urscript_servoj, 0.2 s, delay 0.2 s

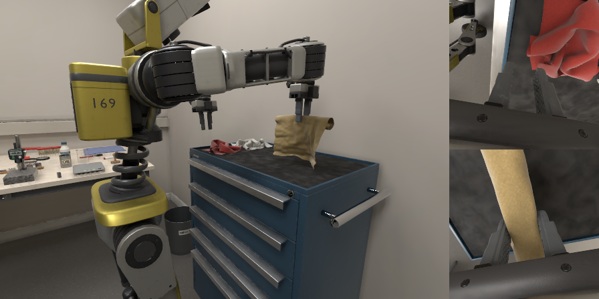R joints 99 17 -83 56 -88 102 -51, 568 -128 570, 0 0 -100, 100 1 0, 33. L joints 123 66 -118 119 -71 79 -41, 373 246 517, 0 -18 -98, 100 1 0, 26. Torso joints 484. Base. Camera -117 -626 614, 55 81 -20, 83 -56 0
servoj([1.7201, 0.2992, -1.4538, 0.9711, -1.5405, 1.7830, -0.8988]) # right
rq_move(178) # right
servoj([2.1402, 1.1592, -2.0538, 2.0781, -1.2399, 1.3713, -0.7178]) # left
rq_move(195) # left
set_torso([0.484])
set_base([0.000, 0.000, 0.0000])

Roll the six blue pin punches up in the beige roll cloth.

servoj([1.7260, 0.3526, -1.4620, 0.9053, -1.5556, 1.7879, -1.0197]) # right
rq_move(199) # right
servoj([2.1406, 1.1622, -2.0542, 2.0799, -1.2409, 1.3716, -0.7187]) # left
set_base([0.000, 0.000, 0.0004])
